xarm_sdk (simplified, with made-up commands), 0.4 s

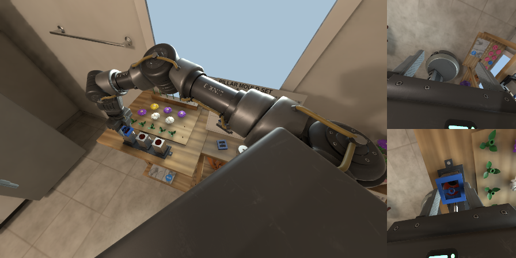R 629 35 110, 14 10 -99, 59 -81 0, 50. L 481 440 202, 0 0 -100, 68 -74 0, 110. Base. Head -34 54. Camera 111 -40 649, 49 -33 -81, -56 -83 0
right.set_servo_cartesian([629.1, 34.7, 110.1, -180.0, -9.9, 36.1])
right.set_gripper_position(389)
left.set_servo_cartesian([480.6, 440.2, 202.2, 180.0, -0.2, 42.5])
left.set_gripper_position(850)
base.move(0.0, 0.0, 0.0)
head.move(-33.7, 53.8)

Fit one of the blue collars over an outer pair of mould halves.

right.set_servo_cartesian([629.4, 35.3, 101.7, -180.0, -9.9, 36.1])
right.set_gripper_position(313)
left.set_servo_cartesian([480.7, 440.2, 202.2, 180.0, -0.3, 42.5])
